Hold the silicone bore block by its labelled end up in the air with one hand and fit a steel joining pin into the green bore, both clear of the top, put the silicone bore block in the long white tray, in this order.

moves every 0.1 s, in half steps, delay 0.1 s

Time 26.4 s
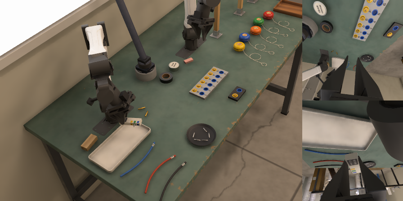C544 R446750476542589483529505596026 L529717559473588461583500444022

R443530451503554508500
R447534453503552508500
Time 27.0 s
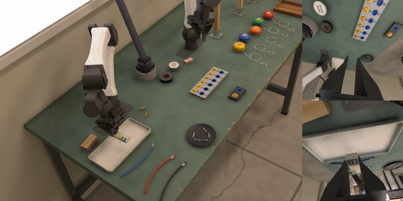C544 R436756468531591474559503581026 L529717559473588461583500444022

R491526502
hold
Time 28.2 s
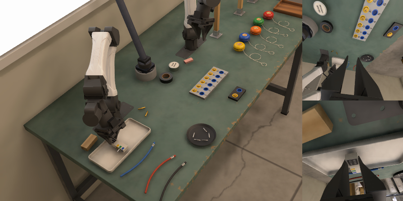C544 R433767467527592472563505578026 L529717559473588461583500444022

hold
R494512499
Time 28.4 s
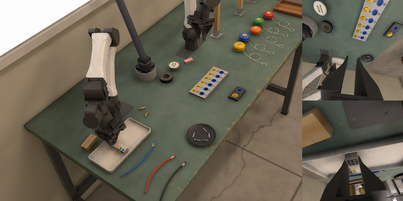C544 R432769467527592472563505578026 L529717559473588461583500444022

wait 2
R497504500500500500510
R500500500500500500509
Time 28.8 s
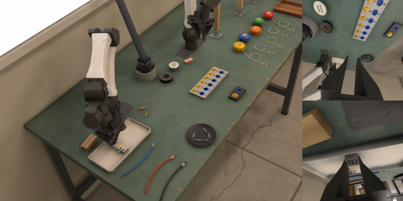C544 R432770467527592472563505578026 L529717559473588461583500444022

hold
R501498502500500500509
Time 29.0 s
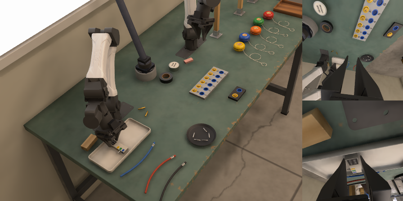C544 R432770467527592472563505578035 L529717559473588461583500444022

R500490507503500500500
R502478516504500499508
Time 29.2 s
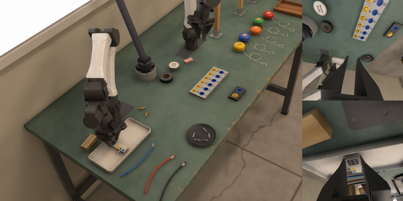C544 R433770467527592472563505578039 L529717559473588461583500444022

R501460522506498498500
R501440522506498498503
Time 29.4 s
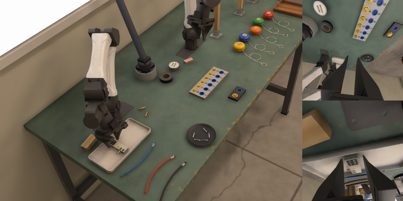C544 R433769468527592473563504578047 L529717559473588461583500444022

R500416520505496496500
R500404520
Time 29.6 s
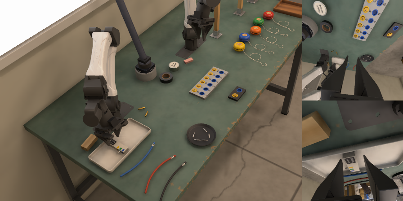C544 R433766469527593474563503578050 L529717559473588461583500444022

R498402521
R500410520
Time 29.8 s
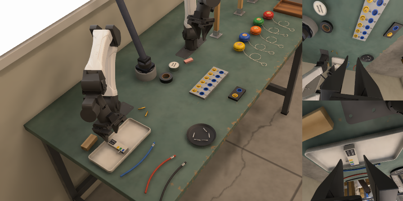C544 R432760469527593473563504578050 L529717559473588461583500444022

R500426513502498496500
R499446506500498497500
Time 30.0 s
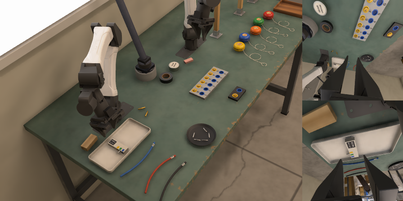C544 R431752469527592473563505578050 L529717559473588461583500444022

R500468503500500497500
R501482502
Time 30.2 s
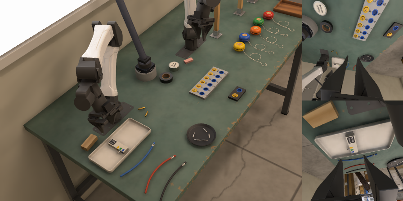C544 R431747469527592472563505578050 L529717559473588461583500444022

hold
hold
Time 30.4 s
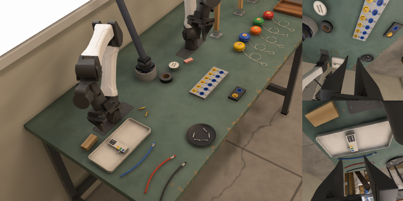C544 R431746469527592472563505578050 L529717559473588461583500444022

hold
hold
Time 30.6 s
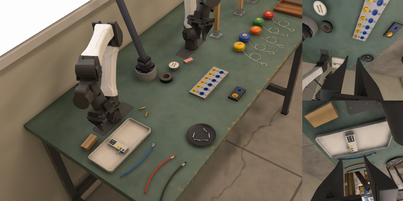C544 R431746469527592473563504578050 L529717559473588461583500444022

hold
hold
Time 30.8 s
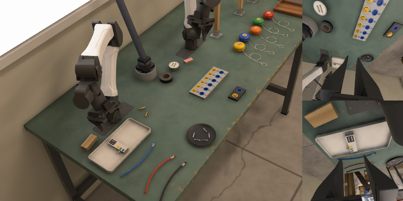C544 R431746470527592473563504578050 L529717559473588461583500444022

hold
hold
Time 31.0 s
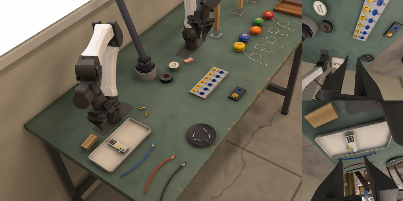C544 R431746470527592473563504578050 L529717559473588461583500444022

hold
hold
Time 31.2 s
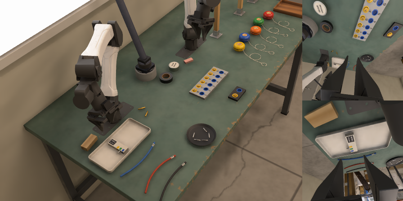C544 R431746470527592473563504578050 L529717559473588461583500444022

done
